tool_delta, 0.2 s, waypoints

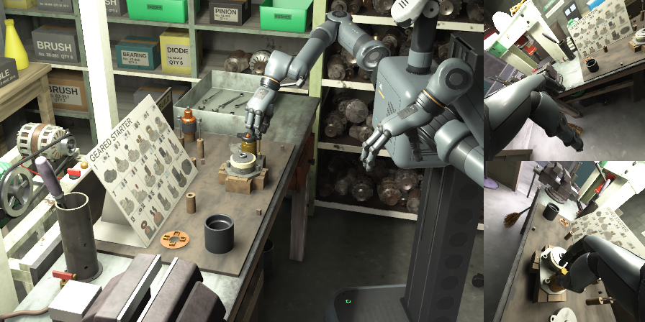R 54 883 1744, -3 100 -3, -64 -4 -77, 19, tips 17 29 123, 25 65 125, 6 65 125, -13 40 67. L 330 672 1193, 0 100 -1, 100 0 8, 96, tips 17 13 122, 29 -106 123, 6 -107 125, -18 -107 121. Base. Camera 1848, 0 49 87, 100 1 0

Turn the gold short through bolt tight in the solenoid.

R498500500500501472501t500500500i500501500m500500500r500500499 L500500500
